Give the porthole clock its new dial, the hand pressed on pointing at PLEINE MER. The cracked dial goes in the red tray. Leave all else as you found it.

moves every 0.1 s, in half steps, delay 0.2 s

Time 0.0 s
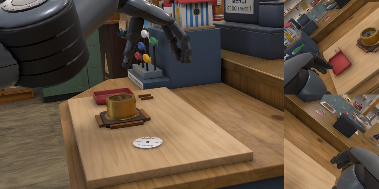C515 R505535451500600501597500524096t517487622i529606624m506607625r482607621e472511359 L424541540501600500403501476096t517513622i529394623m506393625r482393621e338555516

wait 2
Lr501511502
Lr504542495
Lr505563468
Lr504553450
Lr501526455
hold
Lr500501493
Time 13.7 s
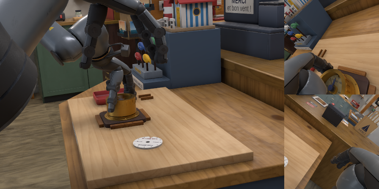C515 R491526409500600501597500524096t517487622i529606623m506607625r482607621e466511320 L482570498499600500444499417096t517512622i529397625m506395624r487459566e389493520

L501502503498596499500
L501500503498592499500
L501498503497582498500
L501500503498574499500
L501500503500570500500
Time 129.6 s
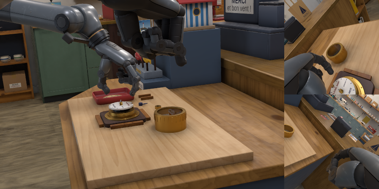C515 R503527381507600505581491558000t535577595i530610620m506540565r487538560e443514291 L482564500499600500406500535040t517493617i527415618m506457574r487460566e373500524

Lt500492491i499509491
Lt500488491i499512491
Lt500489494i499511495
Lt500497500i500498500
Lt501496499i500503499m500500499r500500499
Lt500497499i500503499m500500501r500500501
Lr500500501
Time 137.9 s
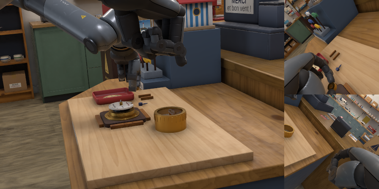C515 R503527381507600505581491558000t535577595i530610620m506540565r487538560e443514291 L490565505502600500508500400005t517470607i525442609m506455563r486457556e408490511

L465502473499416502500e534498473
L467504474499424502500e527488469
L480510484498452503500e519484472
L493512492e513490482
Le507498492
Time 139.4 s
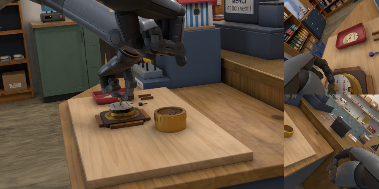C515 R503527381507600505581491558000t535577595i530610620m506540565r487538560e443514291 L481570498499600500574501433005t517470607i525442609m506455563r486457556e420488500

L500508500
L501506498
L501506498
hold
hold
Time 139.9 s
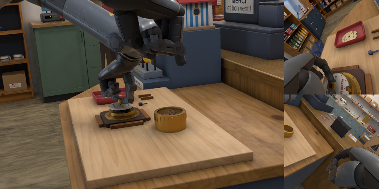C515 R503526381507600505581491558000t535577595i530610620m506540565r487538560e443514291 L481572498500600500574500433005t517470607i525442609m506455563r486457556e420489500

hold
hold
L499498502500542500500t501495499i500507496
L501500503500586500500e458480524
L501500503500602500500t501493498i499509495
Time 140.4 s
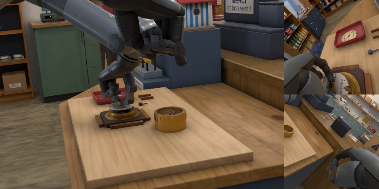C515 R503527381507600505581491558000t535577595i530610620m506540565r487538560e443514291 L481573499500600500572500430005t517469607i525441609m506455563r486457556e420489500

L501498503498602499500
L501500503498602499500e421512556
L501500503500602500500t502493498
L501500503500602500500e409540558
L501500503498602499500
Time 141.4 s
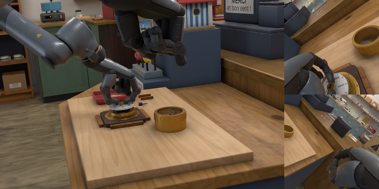C515 R503527381507600505581491558000t535577595i530610620m506540565r487538560e443514291 L482573499499600500409499458005t517469607i525442609m506455563r486457556e381496522

L501500503498572499500
L501500503500566500500
L502500501500566500500
L502500501499568502500e529508503
L502500501499568502500e534522506
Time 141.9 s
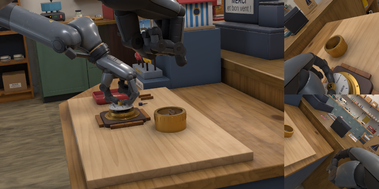C515 R503527381507600505581491558000t535577595i530610620m506540565r487538560e443514291 L483572499500600500404500530004t517469607i525442609m506455563r486457556e375498523

L501500498499578502500e547532506
L499500497497594501500
L500500496496602502500
L500500496496604502500
L500500496497604501500e593522475
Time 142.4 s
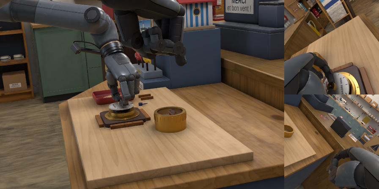C515 R503527381507600505581491558000t535577595i530610620m506540565r487538560e443514291 L483573499500600501460499592004t517469607i525442609m506455563r486457556e391504523

L498500496497604501500
L498500496499604502500
L498500496501602503500e577514459
L499500497501572503500
L499500497501530503500
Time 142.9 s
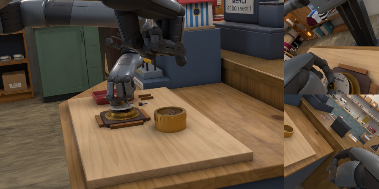C515 R503527381507600505581491558000t535577595i530610620m506540565r487538560e443514291 L483573498501600500545500589005t517469607i525442609m506455563r486457556e409510517

hold
hold
Lt501493498i499507496
Lt501497499i500503498
Lt500501500i500499500
Lt500501500
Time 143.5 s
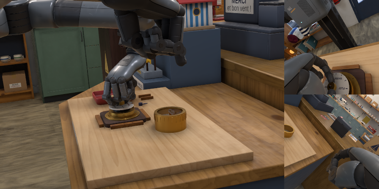C515 R503527381507600505581491558000t535577595i530610620m506540565r487538560e443514291 L483573498500600500564500577006t517470607i525441609m506455563r486457556e416510514

Lt500502500i500498500
L500500500t500502500i500498500
Lt500504500i500496500
Lt500506500i501492500m500501505r500502504
Lt500504500m500502507r500503506
Lt500501500m500501508r500502508
Lm500500506
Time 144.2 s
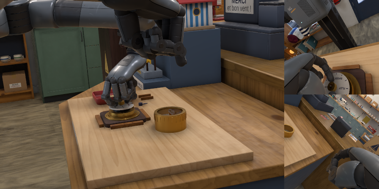C515 R503527381507600505581491558000t535577595i530610620m506540565r487538560e443514291 L483573498500600500564500577015t517476607i526435609m506456566r487458558e416510513

Lm500499505r500500505
Lt500499500
L502496501500470500500m500500502
L502494501500428500500
L501494503500404500500e433482535
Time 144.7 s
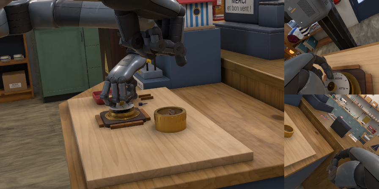C515 R503527381507600505581491558000t535577595i530610620m506540565r487538560e443514291 L483573498500600500564500577016t517476607i526432609m506456574r487460566e416510513

L500496504500398500500
L500496504500396500500
L501498503500396500500e408472523
L501500503501396498500
L498500503501398498500
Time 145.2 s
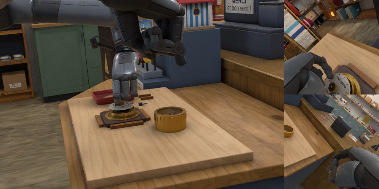C515 R503527381507600505581491558000t535577595i530610620m506540565r487538560e443514291 L483572499499600501486499599015t517476607i526432609m506456575r487460567e398506522

L497500505501408498500
L498500503501418498500
L499500502501424498500
L498498499501426498500
L498498499501428498500
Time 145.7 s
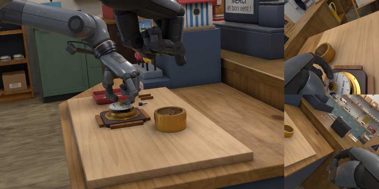C515 R503526381507600505581491558000t535577595i530610620m506540565r487538560e443514291 L483572500499600501414499551015t517476607i526432609m506456575r487460567e378502524

L498500499499426497500
L497500501501418498500
L497500501501410498500e529496498
L500498500501402498500
L498498499503398499500
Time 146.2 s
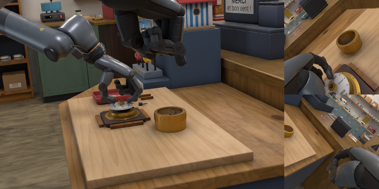C515 R503526381507600505581491558000t535577595i530610620m506540565r487538560e443514291 L482572500499600500402499482015t517476607i526432609m506456575r487460567e374503525

L497500498502398501500
L498500499502398501500e592490477
L499500497502396501500
L498498496502396501500
L499500495501396503500e585498461
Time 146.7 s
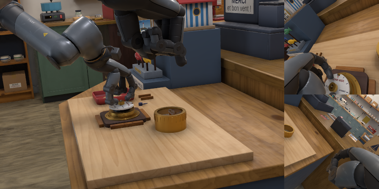C515 R503527381507600505581491558000t535577595i530610620m506540565r487538560e443514291 L482572500500600499457499410015t517476607i526432609m506456575r487460567e393501522

L499500495501398503500
L500500493501402503500e567486453
L500502493499406502500e559460442
L500496496500430500500e541452445
L501494498500468500500
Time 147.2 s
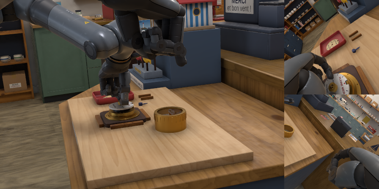C515 R503527381507600505581491558000t535577595i530610620m506540565r487538560e443514291 L481572499500600500549500413015t517476607i526432609m506456575r487460567e414500511

hold
hold
L499502502500500500500
hold
hold
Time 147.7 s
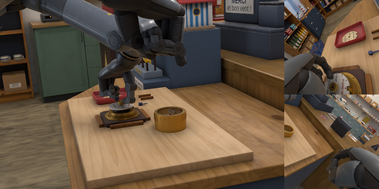C515 R503526381507600505581491558000t535577595i530610620m506540565r487538560e443514291 L481571498500600500574500433015t517476607i526432609m506456575r487460567e419494504

Lt500495500i499505500e504492493
L500500500499500502500
hold
Li499505500
Lt500499500i499505500
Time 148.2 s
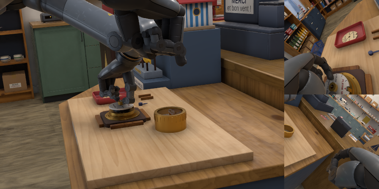C515 R503527381507600505581491558000t535577595i530610620m506540565r487538560e443514291 L481572498500600500574500433010t517472607i526435609m506456575r487460567e419493504

Lt500499500i499505500
Lt500498500i500501500
L501500498500508500500t500497500i500499500e499490495
L500500500500544500500t500496500e483478502
L499500502500582500500t500500499i500503499
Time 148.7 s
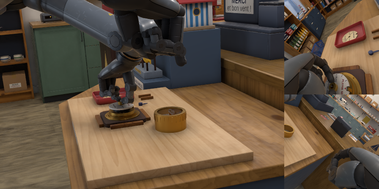C515 R503527381507600505581491558000t535577595i530610620m506540565r487538560e443514291 L481572498499600500574500433005t517469608i525440609m506456575r487460567e419492503

L498500503498598499500t500499499i499506498m500500498r500500498
L499500506498602499500m500500497r500500497
L502500504498602499500t500497499i499506498
L503502502498602499500t501495499m500500497r500500497
L502502501498602499500t501495498i500506497m500500497r500500497
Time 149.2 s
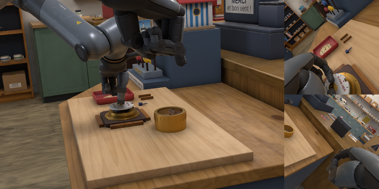C515 R503526381507600505581491558000t535577595i530610620m506540565r487538560e443514291 L481571499499600500503500400004t517469607i525441609m506456573r487460564e404490513

L501502503498602499500t501494498m500500497e409522537
L502504501498602499500m500500497r500500497
L502504501500602500500i499507496m500500497r500499498
L502504501500598500500t502493497m500500497r500499498
L503504502497594501500
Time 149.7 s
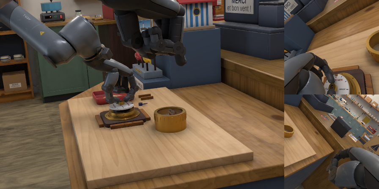C515 R503526381507600505581491558000t535577595i530610620m506540565r487538560e443514291 L482571499499600500425499434004t517469607i525441609m506456569r487460561e385495521

L502504501497584501500t502492497i499508496m500500497r500499498
L502504501497574501500
L502504501497568501500
L502504501500568500500t501493497m500499499r500499499
L503504499500570500500e529510503
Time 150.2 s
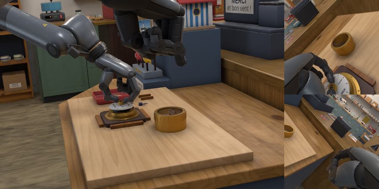C515 R503527381507600505581491558000t535577595i530610620m506540565r487538560e443514291 L483571499499600500401499512004t517469607i525441609m506456565r487458558e375498523

L503504499499572502500e538524506
L503504499498584503500
L502504497496596502500
L502502497497602501500
L502502497497604501500
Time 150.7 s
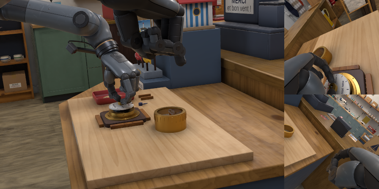C515 R503526381508600505581491558000t535577595i530610620m506540565r487538560e443514291 L483571499499600501438499579004t517469607i525441609m506455564r486457557e388502523

L500504496497604501500
L500504496499604502500
L500504496498604503500e586520460
L500504496498598503500
L500502496499564502500
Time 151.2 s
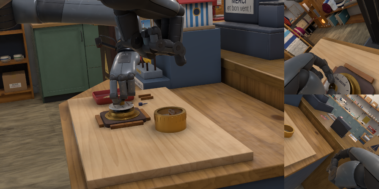C515 R503526381507600505581491558000t535577595i530610620m506540565r487538560e443514291 L483572498501600500521499598004t517469607i525441609m506455564r486457557e406508519

L502502497501524503500
L501502498501506503500
hold
hold
Lt501494498i500506497
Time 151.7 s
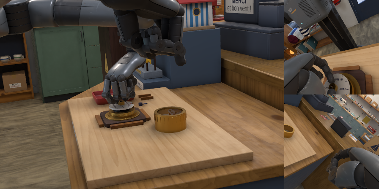C515 R503526381507600505581491558000t535577595i530610620m506540565r487538560e443514291 L483572498500600500564500577004t517469607i525441609m506455564r486457557e416510513

Lt500498499i500503499
L502502497t500501500i500499500
hold
Lt500502500i500497500
Lt500503500i500497500
Lt500506501i501493500m500500501r500500501
Lt500506501i501493500m500501505r500501504
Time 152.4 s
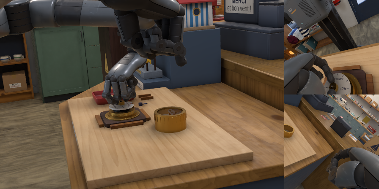C515 R503527381507600505581491558000t535577595i530610620m506540565r487538560e443514291 L483572498499600500565501576006t517470607i525440609m506455564r486457557e416510513

Lt500503501m500500506r500503507
Lm500500506r500502507
Lm500500506r500501505
Lm500501505r500500503
L500500500500494500500
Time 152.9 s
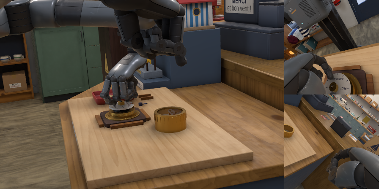C515 R503527381507600505581491558000t535577595i530610620m506540565r487538560e443514291 L483572498499600500564501576016t517476608i526432609m506456569r487460563e416510513

L500500500501460498500m500500502r500500501
L501500503501422498500e448484530
L500498504500402500500
L500498504500396500500
L501498503500396500500e411474530
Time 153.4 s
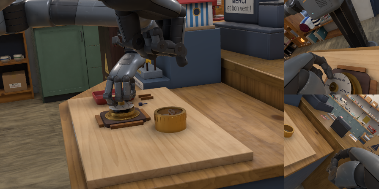C515 R503527381507600505581491558000t535577595i530610620m506540565r487538560e443514291 L483572498500600500530500595015t517476608i526432609m506456575r487460566e407508518

L501500503500396500500
L501500503501398498500
L498500503503400499500
L498498503501410498500
L499500502501420498500
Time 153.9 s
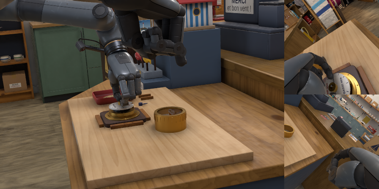C515 R503527381507600505581491558000t535577595i530610620m506540565r487538560e443514291 L483572499499600500446499584015t517476608i526432609m506456575r487460566e388503523

L497500501501424498500
L498500499501426498500
L498500499501430498500
L498500499501428498500e496498500
L497500501501418498500
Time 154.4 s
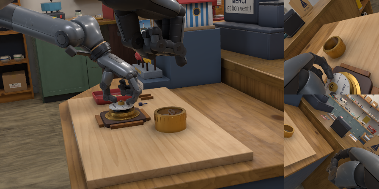C515 R503527381507600505581491558000t535577595i530610620m506540565r487538560e443514291 L483572500499600500403499523015t517476608i526432609m506456575r487460566e375502524

L498498499501408498500
L498500499501402498500
L500498500503400499500
L498500499502398501500e589490482
L498500496502396501500
